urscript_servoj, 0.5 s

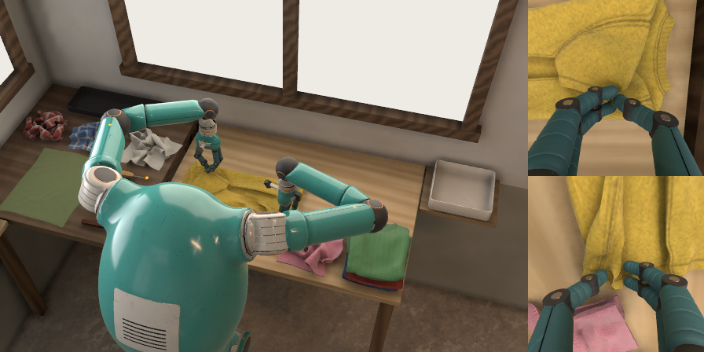R joints 64 64 -55 126 67 -89 83, 392 -197 786, 5 1 -100, 98 -17 5, 19, tips 0 -19 145, 12 18 147, -12 17 147. L joints 90 45 -71 84 90 -90 -38, 496 121 807, -21 0 -98, 9 100 -1, 0, tips 0 5 142, 12 -6 145, -12 -6 145. Torso joints 430. Base. Camera -823 -537 2407, 63 21 -75, 30 -95 -2
servoj([1.1235, 1.1177, -0.9686, 2.1906, 1.1778, -1.5457, 1.4412]) # right
rq_move(216) # right
set_thumb([0.000, -0.019, 0.145]) # right
set_index([0.012, 0.018, 0.147]) # right
set_middle([-0.012, 0.017, 0.147]) # right
servoj([1.5631, 0.7846, -1.2324, 1.4664, 1.5738, -1.5792, -0.6553]) # left
rq_move(255) # left
set_thumb([0.000, 0.005, 0.142]) # left
set_index([0.012, -0.006, 0.145]) # left
set_middle([-0.012, -0.006, 0.145]) # left
set_torso([0.430])
set_base([0.000, 0.000, 0.0000])

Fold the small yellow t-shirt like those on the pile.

servoj([1.1525, 1.0967, -0.9706, 2.1097, 1.1835, -1.5326, 1.3352]) # right
rq_move(213) # right
set_thumb([0.000, -0.020, 0.145]) # right
set_index([0.012, 0.019, 0.147]) # right
set_middle([-0.012, 0.019, 0.147]) # right
servoj([1.5628, 0.7852, -1.2326, 1.4679, 1.5729, -1.5785, -0.6541]) # left
rq_move(254) # left
set_thumb([0.000, -0.010, 0.134]) # left
set_index([0.012, 0.008, 0.139]) # left
set_middle([-0.012, 0.006, 0.138]) # left
